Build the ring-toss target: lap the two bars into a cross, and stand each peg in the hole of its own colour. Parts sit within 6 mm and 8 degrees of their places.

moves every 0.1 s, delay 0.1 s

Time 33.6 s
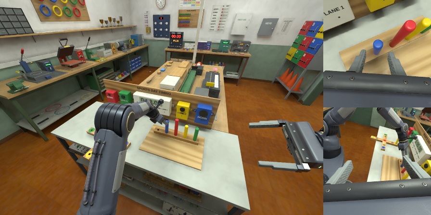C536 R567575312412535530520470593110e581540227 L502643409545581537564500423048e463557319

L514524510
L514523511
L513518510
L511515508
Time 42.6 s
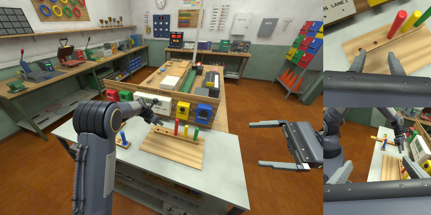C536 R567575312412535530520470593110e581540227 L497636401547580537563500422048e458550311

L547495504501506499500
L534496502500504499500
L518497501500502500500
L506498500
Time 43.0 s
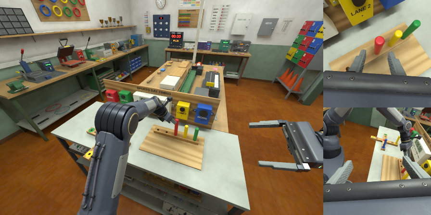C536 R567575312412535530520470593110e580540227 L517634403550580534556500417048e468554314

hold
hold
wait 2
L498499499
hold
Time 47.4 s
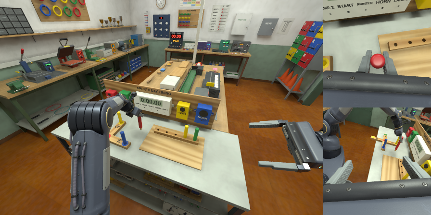C536 R567575312412535530520470593110e581540227 L458633416534580550583500444024e449553316

L443500487500490500500
L444500482500490500500
L447500476500490500500
L449500471500490500500
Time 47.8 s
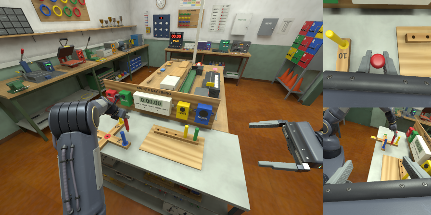C536 R567575312412535530520470593110e581540227 L435633410527580554590500457024e441551312

L455499467500490500500
L458499463500490501500
L467500465499492500500
L478500473499495500500
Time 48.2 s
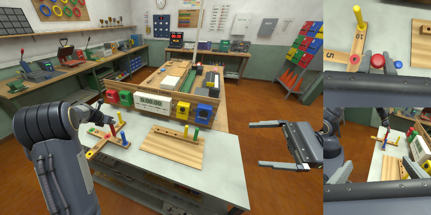C536 R567575312412535530520470593110e581540227 L416633396518579558595500470024e434546303

L488500485500497500500
L496499494
hold
hold
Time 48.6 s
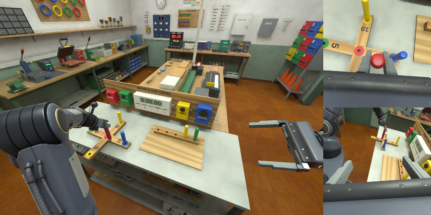C536 R567575312412535530520470593110e581540227 L412633391516580558596500473024e431544298

hold
hold
L501499499
L502499499
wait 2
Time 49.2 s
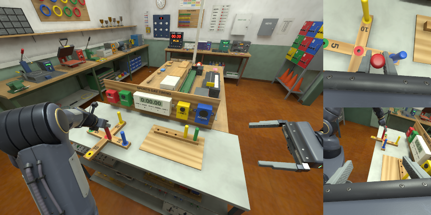C536 R567575312412535530520470593110e581540227 L412633391516580558596500473024e431544297

hold
L492501509
L483503519
L476505528
L473505531
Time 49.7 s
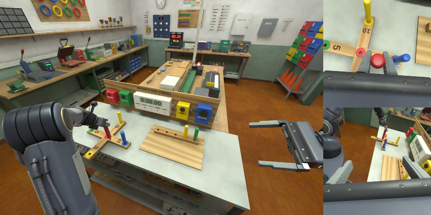C536 R567575312412535530520470593110e581540227 L409634395517580558596500473024e431547302

L474507529
L478509524
L487512515
L494513506
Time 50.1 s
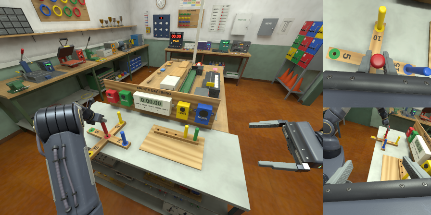C536 R567575312412535530520470593110e581540227 L399637407517580558596499473024e428556314

L499509501
L500503499
hold
hold
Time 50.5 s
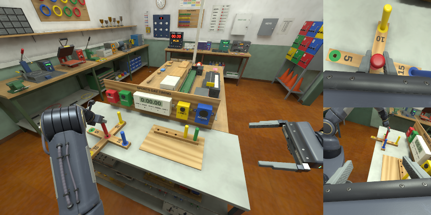C536 R567575312412535530520470593110e581540227 L398641409516580558596500473024e427559317

L500500498
L499501497
L499505497
L500509498
L501515499
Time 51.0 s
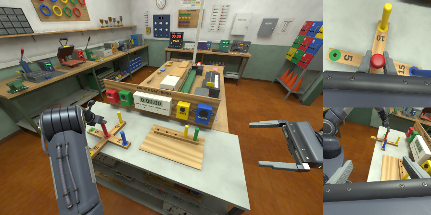C536 R567575312412535530520470593110e581540227 L397642409516580558596500473024e427559317

L500517499
L500511499
hold
L500499498
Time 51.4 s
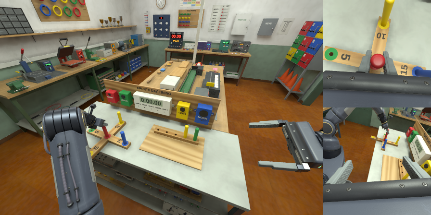C536 R567575312412535530520470593110e581540227 L398649409517580558596500473024e426562319

hold
L500499499500500500524
hold
hold
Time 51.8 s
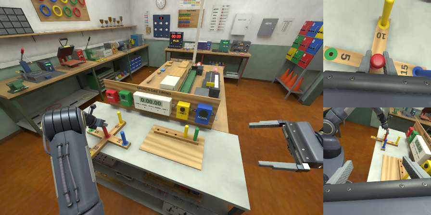C536 R567575312412535530520470593110e581540227 L398649409516579558596500473024e425561318

hold
hold
hold
hold
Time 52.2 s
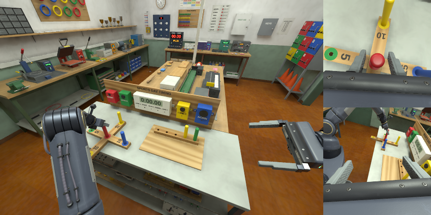C536 R567575312412535530520470593110e581540227 L397649409516580558596500473048e425562319

hold
L499484495
L499468493
L505455499500502500500
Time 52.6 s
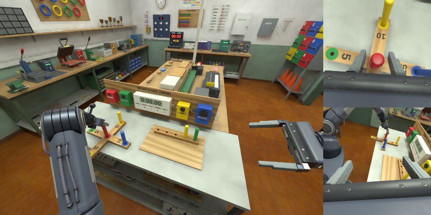C536 R567575312412535530520470593110e581540227 L397645408516580558596500473048e426561318

L515456509500504500500
L526466523499506501500
L535479531499507501500
L543487534500508500500
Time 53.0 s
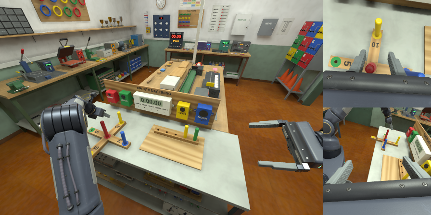C536 R567575312412535530520470593110e581540227 L405629414519580557594500467048e430557316

L546490530500509500500
L549492524500509500500
L552494518500509500500
L554497512501509500500
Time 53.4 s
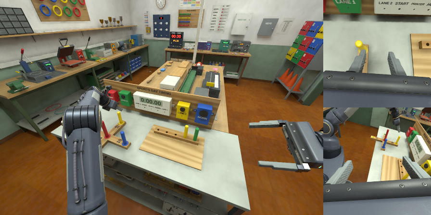C536 R567575312412535530520470593110e581540227 L424626426526581553590500456048e437562323

L556499507501509500500
L556501501500508500500e524499502
L556503497500508500500e525497500
L555504494500508500500
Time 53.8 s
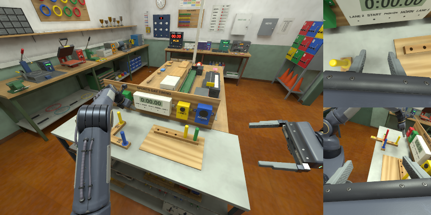C536 R567575312412535530520470593110e581540227 L448626428532581550583500445048e445562324

L554504491500508500500
L555506488500508500500
L553507486500508500500
L554508484500508500500
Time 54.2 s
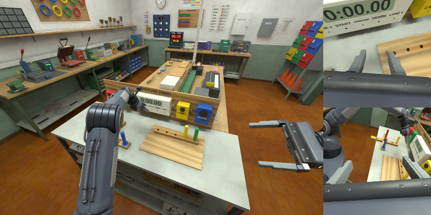C536 R567575312412535530520470593110e581540227 L471629424538581546577501436048e454560323

L552508482500508500500
L551509480500508500500
L550510478500508500500
L550510477499508500500
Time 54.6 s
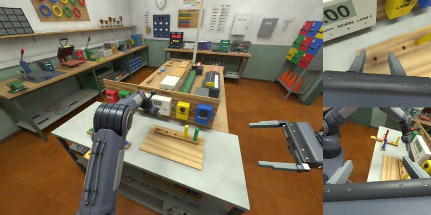C536 R567575312412535530520470593110e581540227 L493633417543581541569501427048e461558320

L550511475499508500500
L549511475500508500500
L549511475500508500500
L548511475500508500500
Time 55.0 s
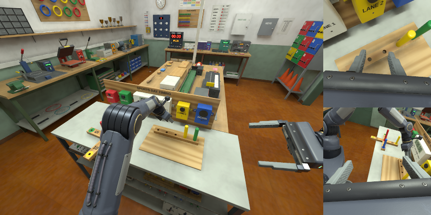C536 R567575312412535530520470593110e581540227 L514638407547581535560501420048e469557317

L547511475500508500500
L539509479500507500500
L529506484500505499500
L515503491
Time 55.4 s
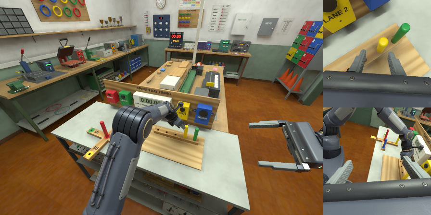C536 R567575312412535530520470593110e580540227 L530642399550581531552501414048e476558315

hold
L499498499
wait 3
L498499500
hold
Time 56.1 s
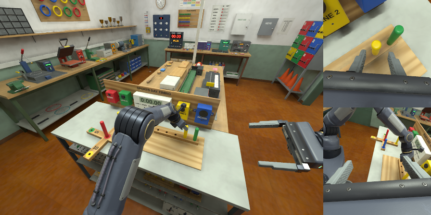C536 R567575312412535530520470593110e580540227 L534643397551581529550500413048e478559315

L498499500
hold
hold
hold
L504509502
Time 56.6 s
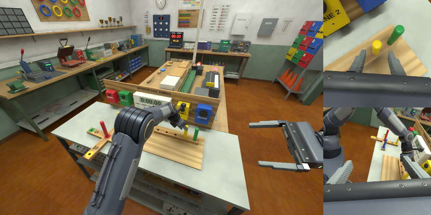C536 R567575312412535530520470593110e580540227 L534642397551581529550500413048e478559315

L510518506
L514523509
L515523509
L514520508500500500500
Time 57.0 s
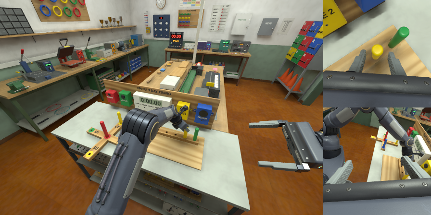C536 R567575312412535530520470593110e580540227 L538649400551581529550500413048e481564319

L512516506
L507508503
hold
L499499500
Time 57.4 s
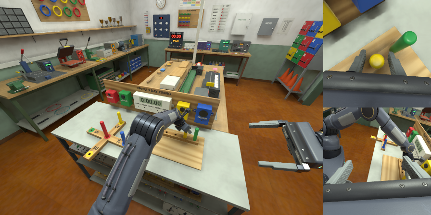C536 R567575312412535530520470593110e580540227 L543656402551581529550500413048e485570322

L498499499500500500460
L498499499500500500460
L499499499500500500460
L499499500500500500460
L499499499500501500471
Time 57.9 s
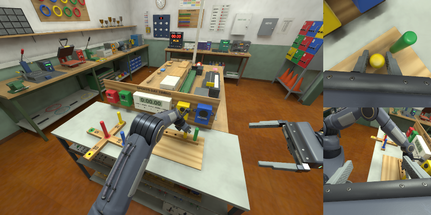C536 R567575312412535530520470593110e580540227 L543656402551581529550500413036e485571322

hold
hold
hold
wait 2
L499483500
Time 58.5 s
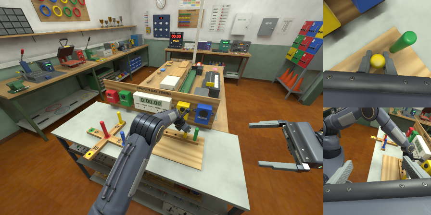C536 R567575312412535530520470593110e580540227 L543656402551581529549500413023e485571322

L497467499500499500500
L485461495500497500500
L470468490500495500500
L456482488500493500500e480472482
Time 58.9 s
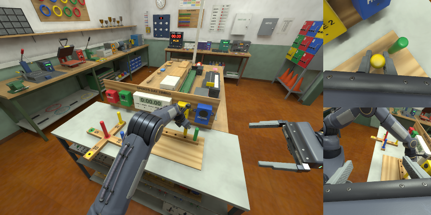C536 R567575312411535530520470593110e580540227 L541645402550581530551500414023e483565318

L448493486500491500500
L444500484500490500500
L443500483500490500500
L443500484500490500500
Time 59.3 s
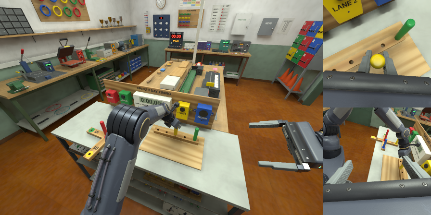C536 R567575312411535530520470593110e580540227 L521641396547581536561500421023e473553311

L443500484500490500500
L443500484499490500500
L444500483499490500500
L445500484500490500500
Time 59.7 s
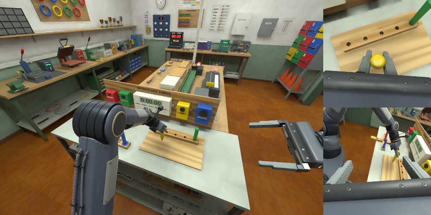C536 R567575312411535530520470593110e581540227 L498641390541581542572500430023e460546305

L445500484500490501500
L444500484500491501500
L445500483500491500500
L443500483500490500500
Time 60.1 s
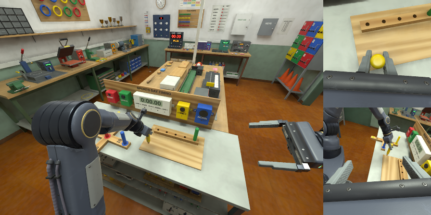C536 R567575312411535530520470593110e581540227 L475641384534581547581500441023e448542298

L444500484499490500500
L445500484499490500500
L444500483500490500500
L444500483500490500500
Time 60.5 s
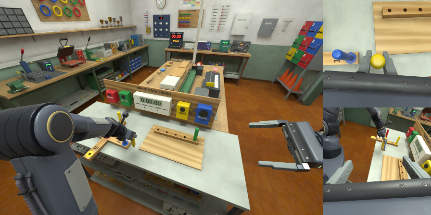C536 R567575312412535530520470593110e581540227 L452642377528581551588500453023e438540291

L444499483500490500500
L445500484500490500500
L445500484500490500500
L445500483500490500500
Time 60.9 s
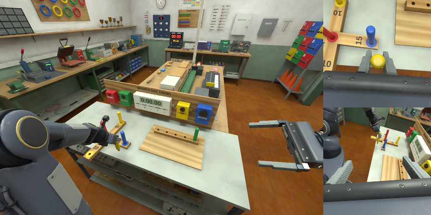C536 R567575312412535530520470593110e581540227 L429642371520581555594500466023e430539284

L448499484500491501500
L455500486500492501500
L466500489500494500500
L481500494
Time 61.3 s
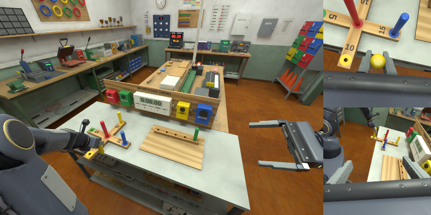C536 R567575312412535530520470593110e581540227 L408642364512581557598500479023e426539281

L493499498500499500500
hold
L501499499
hold
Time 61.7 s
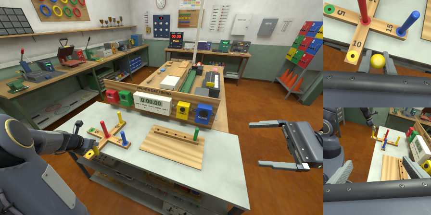C536 R567575312412535530520470593110e581540227 L402642363511581557598500482023e426540282

hold
L501500499
L502500499
hold
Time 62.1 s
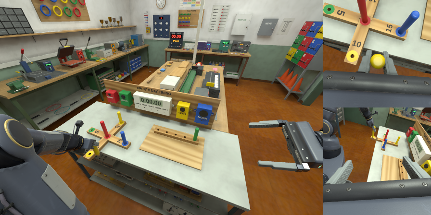C536 R567575312412535530520470593110e581540227 L403642363511581557598500482023e426540282

hold
hold
L488501504
L475503509
L465505514
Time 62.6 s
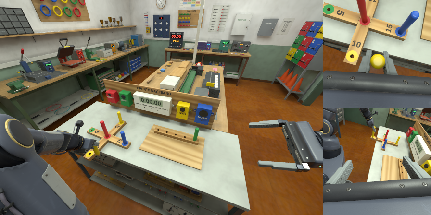C536 R567575312412535530520470593110e581540227 L402642364511581557598500482023e426540283

L460506516
L462507515
L469508512
L480512507
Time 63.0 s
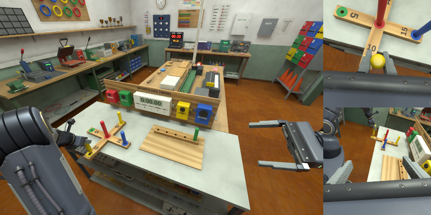C536 R567575312412535530520470593110e581540227 L387645370511581557598499481023e423546296

L491514502
L498509500
hold
L501499499
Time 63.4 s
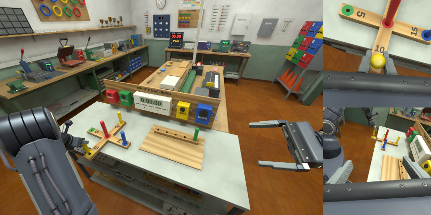C536 R567575312412535530520470593110e581540227 L381650372511581557598499482023e420551302

hold
hold
L500500498
L500502498
L500505498
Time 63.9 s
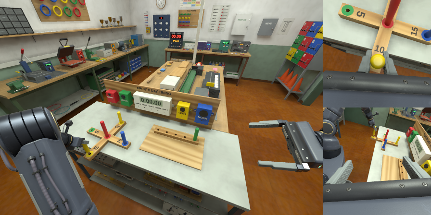C536 R567575312412535530520470593110e581540227 L381650372511581557598500482023e420551302

L500507499
L500505499
L500502498
hold
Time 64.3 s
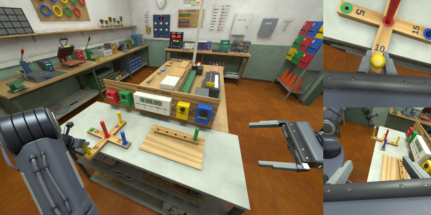C536 R567575312412535530520470593110e581540227 L381653372511581557598500482023e420552303

hold
hold
hold
L500504499
L500509499
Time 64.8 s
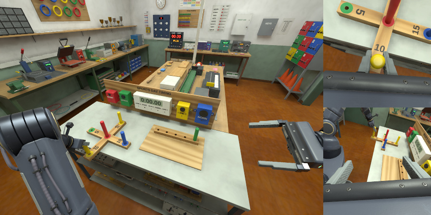C536 R567575312412535530520470593110e581540227 L381653372511581558598500482023e419552303

L500511499499500501500
L501509499
L500505498
L500501498
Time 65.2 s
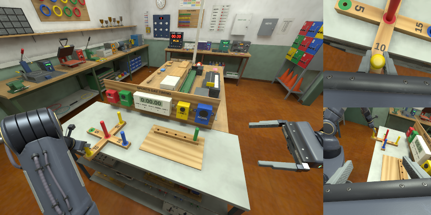C536 R567575312412535530520470593110e581540227 L381658372511582557598500482023e419553305

hold
hold
L500499499500500500524
hold
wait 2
